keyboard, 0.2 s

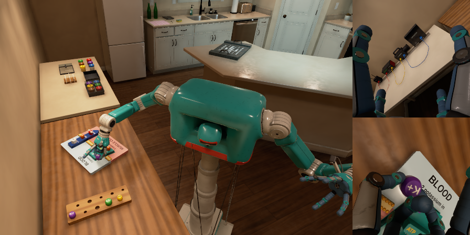R -416 952 971, -28 89 -35, -78 0 63, 25, tips 0 -21 123, 94 0 110, 0 18 123, 17 0 79. L 502 651 501, -91 14 -38, -38 3 92, 126, tips 0 73 123, 73 0 123, 0 -73 123, -73 0 123. Base. Camera 1904, 2 57 82, 100 -3 0

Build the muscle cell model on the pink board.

R> a18 w31 e8 x15
